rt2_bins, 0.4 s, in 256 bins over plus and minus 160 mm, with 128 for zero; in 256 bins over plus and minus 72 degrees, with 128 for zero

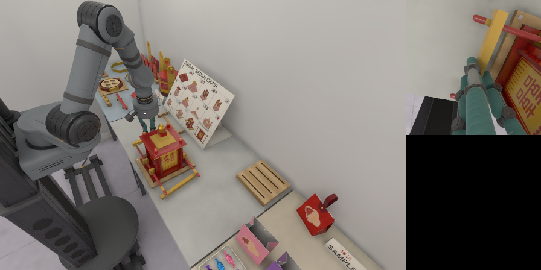R 396 -19 820, 0 0 -100, 85 -53 0, 23. Base. Camera 146 -699 1505, 46 55 -70, 80 -60 5

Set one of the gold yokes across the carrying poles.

0 128 128 117 127 129 127 218 128 128 128
